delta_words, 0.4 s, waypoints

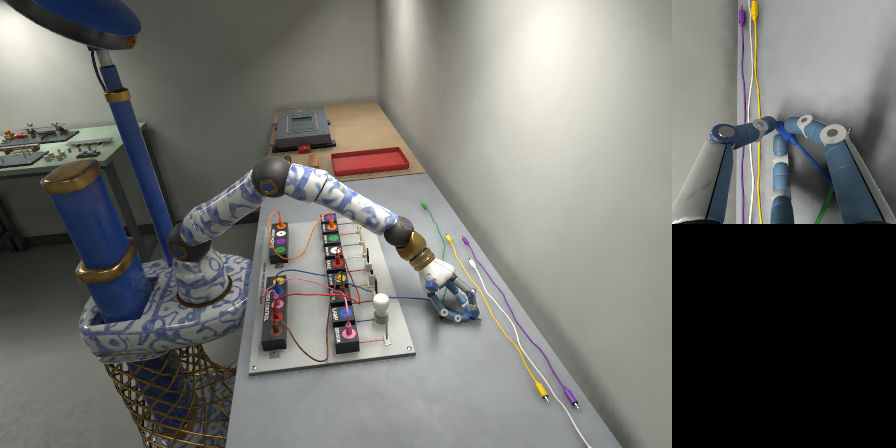R 261 689 693, 59 65 -49, -50 76 41, 13, tips 0 -19 147, 12 3 145, -12 2 145. Base. Camera 702, -4 52 85, 100 7 0

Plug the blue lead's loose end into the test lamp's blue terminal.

R right 0 tipaway 0 close 13t500500500i490502497m512500495 B500500500
